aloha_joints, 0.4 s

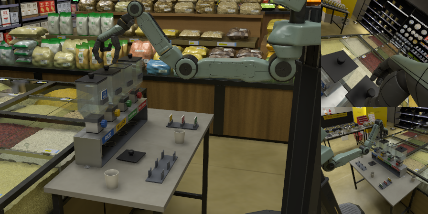R joints 29 82 62 8 -104 -5, 777 -330 1150, 6 1 -100, 94 -33 6, 45, tips 19 24 148, 31 88 150, 8 88 150, -13 49 79. Torso joints 424. Base. Camera 1031 1436 1512, -26 -91 -32, -96 28 -1
[0.505, 1.429, 1.078, 0.137, -1.813, -0.082, 0.39, 0.019, 0.024, 0.148, 0.031, 0.088, 0.150, 0.008, 0.088, 0.150, -0.013, 0.049, 0.079, 0.424, 0.000, 0.000, 0.000]

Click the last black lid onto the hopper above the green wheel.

[0.453, 1.253, 1.475, 0.154, -1.882, -0.039, 0.39, 0.019, 0.024, 0.148, 0.031, 0.088, 0.150, 0.008, 0.089, 0.150, -0.013, 0.049, 0.079, 0.424, 0.000, 0.000, 0.000]
